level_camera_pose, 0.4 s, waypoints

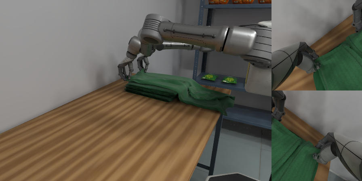R 61 401 1421, 15 98 -10, -84 18 51, 1, tips 18 45 132, 24 63 134, 7 63 134, -11 60 131. L -48 401 1257, 16 98 -10, 84 -18 -51, 0, tips 18 -45 132, 24 -61 134, 6 -62 134, -11 -59 132. Base. Camera 475, 0 36 93, 100 0 0
R515600605515598490416518551001t500500500i500500500m500500500r500500500 L488600564516598490584482449000t500500500i500500500m500500500r500500500 B500500500

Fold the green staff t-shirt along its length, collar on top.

R515597606516598490416519551000t500510497i500492498m500496498r500499500 L488597564517598490584481449000t499498499i500502499m500501500r500501500
